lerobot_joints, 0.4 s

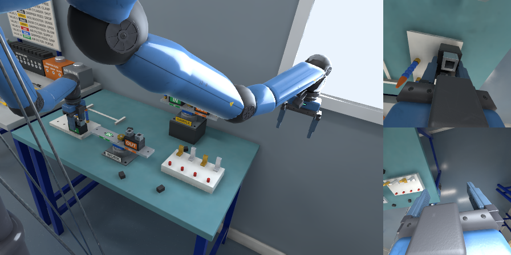R joints 28 51 56 0 -107 -29, 625 -511 319, 0 0 -100, 0 -100 0, 94. L joints 26 15 70 0 -85 -116, 478 412 53, 0 -1 -100, -100 -1 0, 46. Torso joints 837. Base. Camera -227 -509 779, 76 35 -55, 47 -88 10
{"right_j1.pos": 28.5, "right_j2.pos": 51.2, "right_j3.pos": 56.2, "right_j4.pos": 0.0, "right_j5.pos": -107.4, "right_j6.pos": -28.5, "right_grip.pos": 100, "left_j1.pos": 26.4, "left_j2.pos": 15.0, "left_j3.pos": 70.0, "left_j4.pos": 0.3, "left_j5.pos": -85.0, "left_j6.pos": -115.9, "left_grip.pos": 49, "t1.pos": 837.2, "forward.pos": 0.0, "left.pos": 0.0, "turn_left.pos": 0.0}

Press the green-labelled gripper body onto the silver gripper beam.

{"right_j1.pos": 28.5, "right_j2.pos": 51.2, "right_j3.pos": 56.2, "right_j4.pos": 0.0, "right_j5.pos": -107.4, "right_j6.pos": -28.5, "right_grip.pos": 100, "left_j1.pos": 26.4, "left_j2.pos": 15.0, "left_j3.pos": 70.7, "left_j4.pos": 0.3, "left_j5.pos": -85.7, "left_j6.pos": -115.8, "left_grip.pos": 38, "t1.pos": 837.3, "forward.pos": 0.1, "left.pos": 0.1, "turn_left.pos": 0.0}
